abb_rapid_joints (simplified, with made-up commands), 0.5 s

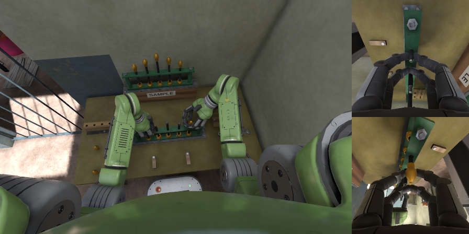R joints 6 -25 55 72 154 148 -74, 388 -99 183, -17 54 -82, -95 -30 -1, 17, tips 18 -14 146, 18 18 146, -18 4 142, -18 -5 142. L joints -13 -34 59 77 145 124 -29, 390 90 143, 0 -15 -99, 100 0 0, 5, tips 18 11 146, 18 -10 146, -18 -5 145, -18 5 145. Torso joints 835. Base. Camera 93 -7 880, 43 -5 -90, -11 -99 0
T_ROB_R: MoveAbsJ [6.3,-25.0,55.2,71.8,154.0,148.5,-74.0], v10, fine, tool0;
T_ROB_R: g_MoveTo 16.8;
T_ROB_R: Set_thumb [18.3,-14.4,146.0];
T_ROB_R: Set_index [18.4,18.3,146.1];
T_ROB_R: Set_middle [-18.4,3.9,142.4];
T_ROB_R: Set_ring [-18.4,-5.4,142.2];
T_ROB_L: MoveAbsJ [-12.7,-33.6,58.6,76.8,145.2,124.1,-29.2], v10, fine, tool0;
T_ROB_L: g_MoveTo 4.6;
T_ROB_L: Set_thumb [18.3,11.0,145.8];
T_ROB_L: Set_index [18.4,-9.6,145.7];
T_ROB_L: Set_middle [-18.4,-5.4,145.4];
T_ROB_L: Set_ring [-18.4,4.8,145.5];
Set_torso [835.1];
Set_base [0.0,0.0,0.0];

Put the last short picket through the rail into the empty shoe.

T_ROB_R: MoveAbsJ [6.5,-22.8,50.9,71.0,157.1,143.8,-72.0], v40, fine, tool0;
T_ROB_R: g_MoveTo 1.3;
T_ROB_R: Set_thumb [18.6,17.7,127.5];
T_ROB_R: Set_index [18.4,-26.7,117.2];
T_ROB_R: Set_middle [-18.4,-28.6,118.6];
T_ROB_R: Set_ring [-18.4,26.2,119.4];
T_ROB_L: MoveAbsJ [-12.7,-33.0,58.6,76.3,145.1,124.3,-29.3], v10, fine, tool0;
T_ROB_L: g_MoveTo 0.0;
T_ROB_L: Set_thumb [18.4,-5.1,138.2];
T_ROB_L: Set_index [18.4,14.1,133.2];
T_ROB_L: Set_middle [-18.4,17.9,132.0];
T_ROB_L: Set_ring [-18.4,-18.5,132.0];
Set_torso [834.0];
